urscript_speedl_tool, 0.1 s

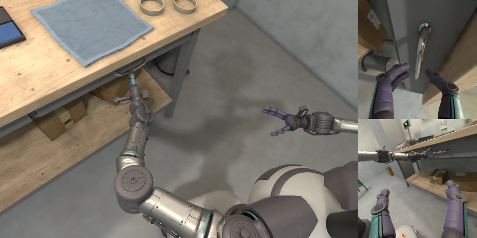R 407 603 342, -99 11 -1, 1 18 98, 83, tips 0 -50 96, 8 49 97, -8 49 97. L -44 634 479, -26 13 96, -9 -99 11, 24, tips 0 18 96, 8 -17 96, -8 -17 96. Camera 1434, 16 87 47, 98 -18 0

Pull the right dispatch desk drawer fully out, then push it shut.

speedl(in_tool([-0.011, -0.069, -0.020, 0.00, 0.00, 0.00]), a=5) # right
rq_move(0) # right
set_thumb([0.000, 0.000, 0.000]) # right
set_index([0.000, 0.000, 0.000]) # right
set_middle([0.000, 0.000, 0.000]) # right
speedl(in_tool([0.022, 0.002, 0.080, 0.00, 0.00, 0.00]), a=5) # left
rq_move(182) # left
set_thumb([0.000, 0.000, 0.000]) # left
set_index([0.000, 0.000, 0.000]) # left
set_middle([0.000, 0.000, 0.000]) # left
